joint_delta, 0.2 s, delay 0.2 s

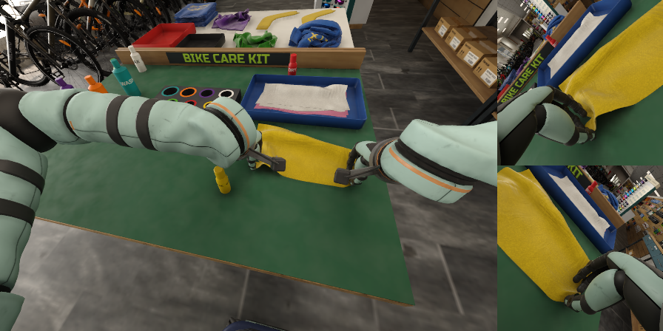R joints 120 66 -93 129 -147 88 -108, 533 -116 13, 1 0 -100, 100 0 1, 18, tips 13 25 105, 17 60 106, 3 51 106. L joints 106 61 -76 126 88 -102 123, 538 97 13, 0 0 -100, -100 0 0, 13, tips 13 -26 106, 18 -60 106, 3 -44 106. Torso joints 81. Base. Camera 270 21 359, 58 20 -79, 21 -97 -8

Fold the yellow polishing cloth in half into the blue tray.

R498498499496504498497482t500509499i500498500m500492500 L497498499497494501498487t500486499i500500500m500506500 B500500500
